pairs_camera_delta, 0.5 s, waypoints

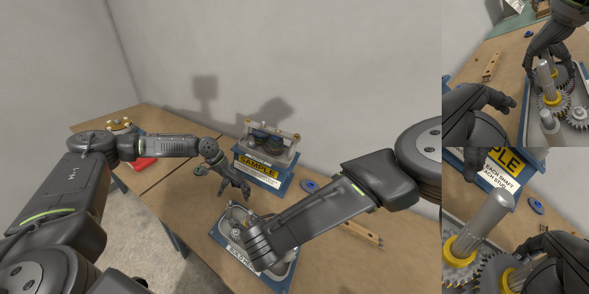R 142 284 459, 0 79 62, 73 -42 53, 68, tips 13 -2 105, 20 78 105, 6 78 105, -9 36 47, -18 35 42. L 42 174 523, -4 93 36, -99 -7 10, 81, tips 12 10 103, 20 -89 104, 5 -88 105, -9 -34 55, -18 -33 50. Base. Camera 576, 0 -79 -62

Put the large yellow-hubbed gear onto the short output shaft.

R: position x=+0 y=-6 z=-5 rotation rx=-0.1 ry=-0.1 rz=+0.1 grip=+6 thumb thumb_x=+0 thumb_y=-3 thumb_z=+0 index index_x=+0 index_y=+3 index_z=+0 middle middle_x=+0 middle_y=+3 middle_z=+0 ring ring_x=+0 ring_y=-1 ring_z=+0 little little_x=+0 little_y=+0 little_z=+0 | L: position x=-51 y=-48 z=+51 rotation rx=+5.6 ry=-4.5 rz=-3.7 grip=-10 thumb thumb_x=+0 thumb_y=-7 thumb_z=+1 index index_x=+0 index_y=+7 index_z=+1 middle middle_x=+0 middle_y=+7 middle_z=+0 ring ring_x=+0 ring_y=+0 ring_z=+0 little little_x=+0 little_y=+0 little_z=-1 | base forward=+0 left=+0 turn_left=+0.0
